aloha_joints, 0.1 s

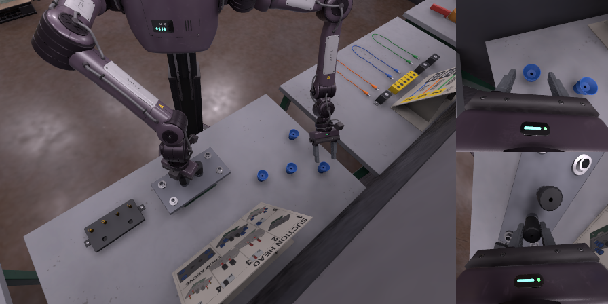R joints 102 0 -135 79 -48 20 -158, 510 -17 135, 0 0 -100, 51 86 0, 33. L joints 62 84 -124 82 21 -3 -82, 458 577 73, 76 8 -65, 10 -99 0, 68. Torso joints 890. Base. Camera 843 54 923, -47 12 -88, 13 99 6
[1.078, 1.470, -2.165, 1.439, 0.374, -0.059, -1.436, 0.62, 1.781, 0.005, -2.349, 1.374, -0.832, 0.342, -2.755, 0.30, 0.890, 0.000, 0.000, 0.000]

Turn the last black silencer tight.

[1.078, 1.470, -2.165, 1.438, 0.374, -0.058, -1.436, 0.62, 1.727, 0.042, -2.260, 1.347, -0.928, 0.292, -2.413, 0.24, 0.890, 0.000, 0.000, 0.000]
